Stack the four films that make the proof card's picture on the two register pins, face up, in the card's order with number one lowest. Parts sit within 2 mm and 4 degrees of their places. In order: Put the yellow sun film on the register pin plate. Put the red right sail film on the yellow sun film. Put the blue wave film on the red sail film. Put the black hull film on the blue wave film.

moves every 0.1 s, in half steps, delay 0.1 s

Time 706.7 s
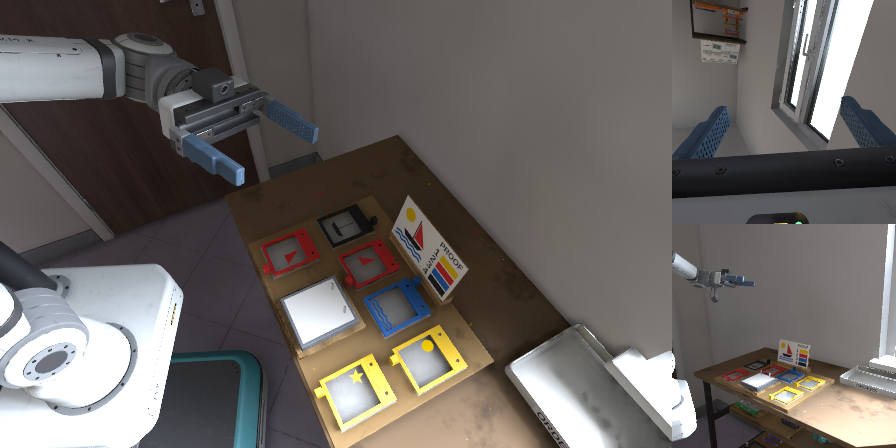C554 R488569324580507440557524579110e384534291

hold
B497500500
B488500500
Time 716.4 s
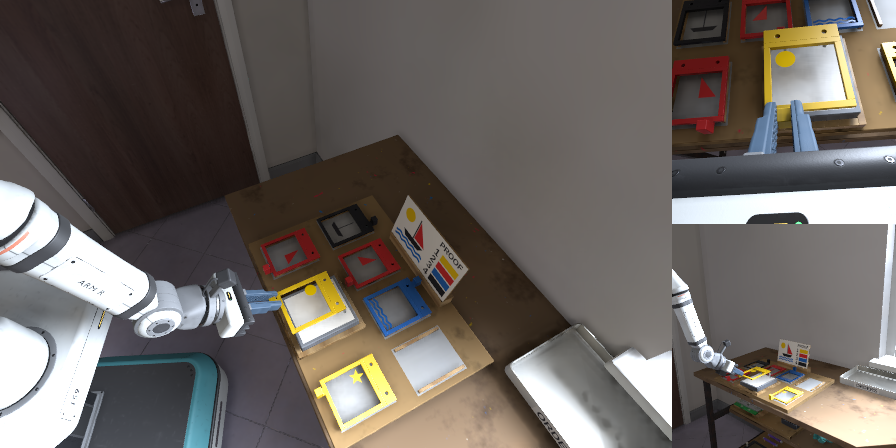C554 R472673327570563535545500411013e400548302

R520490497
R514492499
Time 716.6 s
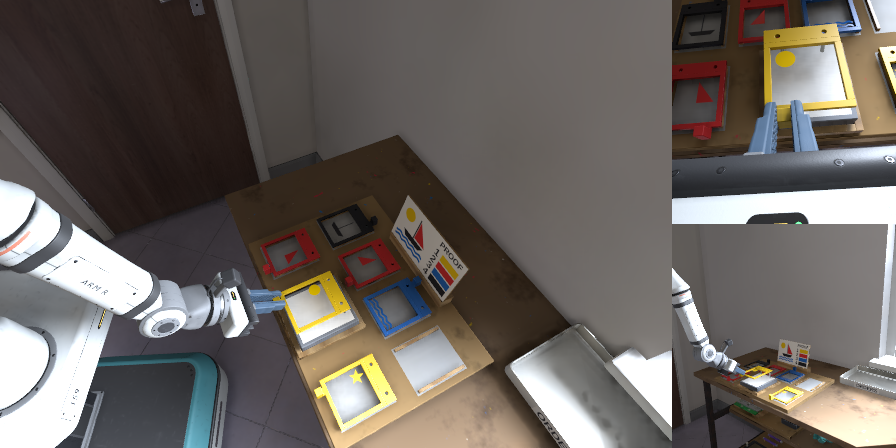C554 R475672327570563535545500411013e400548301

R508500500
R502506500
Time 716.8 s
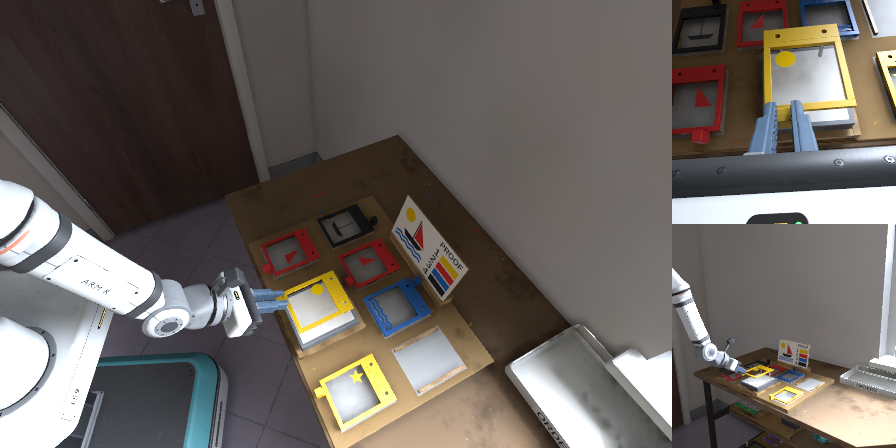C554 R476671327570563535545500411013e400547301

R500506500
hold
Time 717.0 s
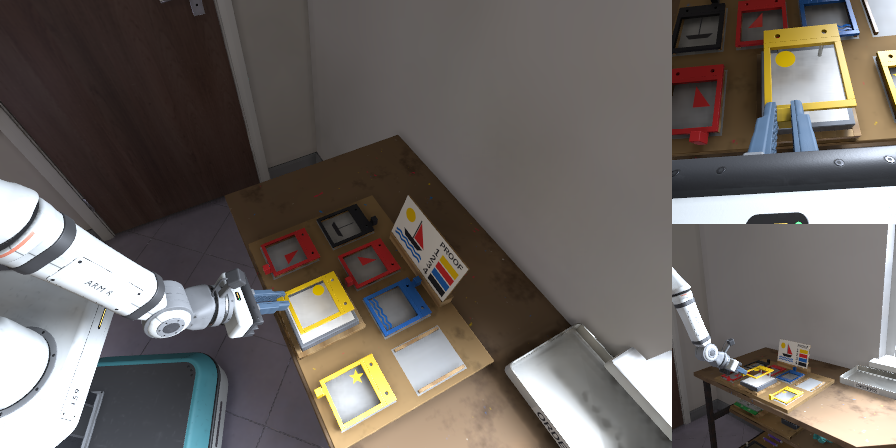C554 R476672327570563535545500411013e401548301

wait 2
R500502500
R498506498
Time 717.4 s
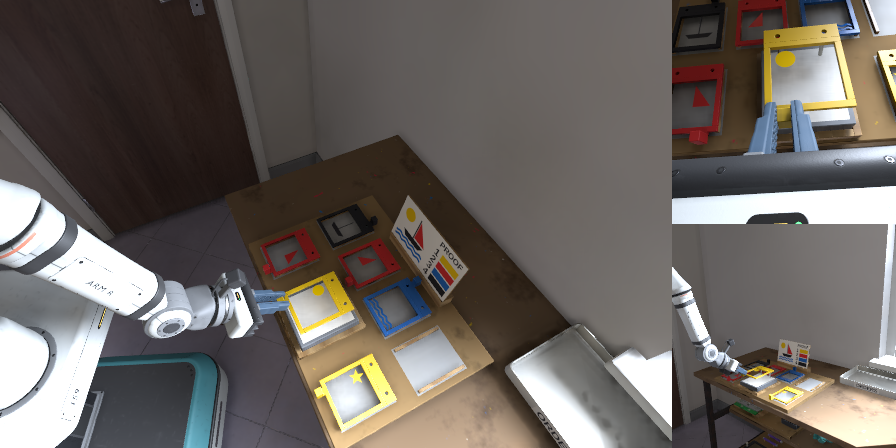C554 R476672327570563535545500411013e401548301

R498510498
R500512498
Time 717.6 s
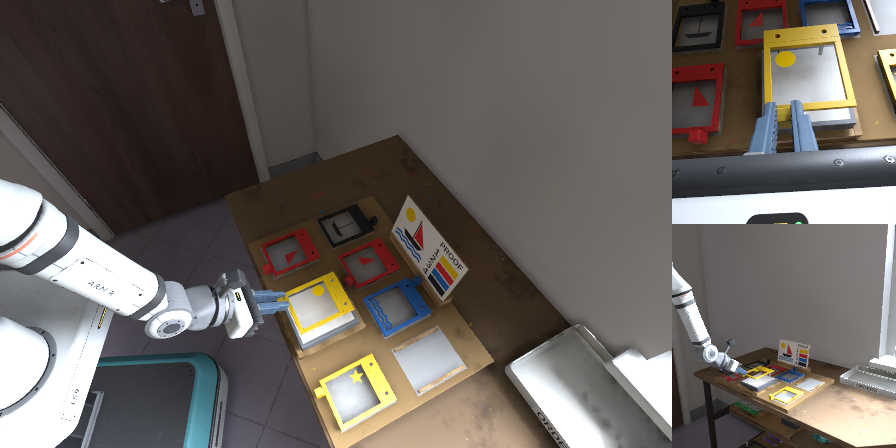C554 R476673327570563535545500411013e402549301

R500512500
R500512500
